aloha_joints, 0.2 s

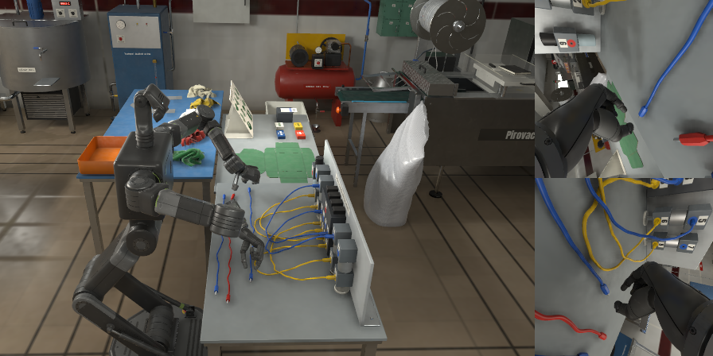R joints 91 29 -120 119 46 -105 80, 394 -225 56, -14 -69 -71, 99 -4 -15, 12, tips 15 27 124, 15 66 125, 6 43 74, -10 40 66, -21 39 60. L joints 92 65 -121 122 28 -87 56, 398 418 56, -14 69 -71, -99 -4 15, 12, tips 15 -28 125, 15 -67 125, 6 -43 74, -10 -40 66, -21 -39 60. Torso joints 306. Base. Camera 359 -1601 1181, 5 88 -48, 100 -5 3
[1.613, 1.141, -2.112, 2.126, 0.488, -1.520, 0.974, 0.13, 0.015, -0.028, 0.125, 0.015, -0.067, 0.125, 0.006, -0.043, 0.074, -0.010, -0.040, 0.066, -0.021, -0.039, 0.060, 1.597, 0.511, -2.086, 2.074, 0.808, -1.839, 1.394, 0.13, 0.015, 0.027, 0.124, 0.015, 0.066, 0.125, 0.006, 0.043, 0.074, -0.010, 0.040, 0.066, -0.021, 0.039, 0.060, 0.306, 0.000, 0.000, 0.000]

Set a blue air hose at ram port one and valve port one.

[1.553, 1.141, -2.130, 2.131, 0.366, -1.511, 1.075, 0.13, 0.015, -0.027, 0.125, 0.015, -0.066, 0.125, 0.006, -0.043, 0.073, -0.010, -0.040, 0.066, -0.021, -0.039, 0.060, 1.550, 0.490, -2.120, 2.071, 0.719, -1.865, 1.483, 0.13, 0.015, 0.027, 0.124, 0.015, 0.066, 0.125, 0.006, 0.043, 0.073, -0.010, 0.040, 0.066, -0.021, 0.039, 0.060, 0.306, 0.000, 0.000, 0.000]
